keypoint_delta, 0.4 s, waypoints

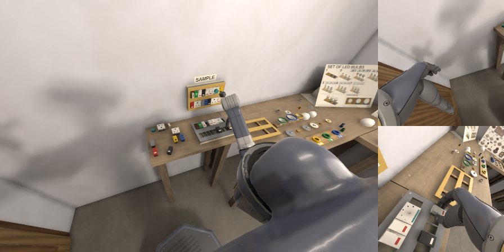R 247 531 546, -18 97 14, 94 13 31, 17, tips 15 31 125, 24 63 126, 6 63 126, -10 43 56, -22 42 51. L -467 273 30, 0 100 0, 57 0 -82, 96, tips 15 12 123, 21 -106 124, 4 -106 125, -13 -107 122, -28 -104 102. Base. Head -35 45. Camera 587, 0 70 71, 100 0 0

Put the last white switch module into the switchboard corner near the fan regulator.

R497501500525505503497499493t502518493i499491497m500491497r500500500l501499501 L500500500 B500500500
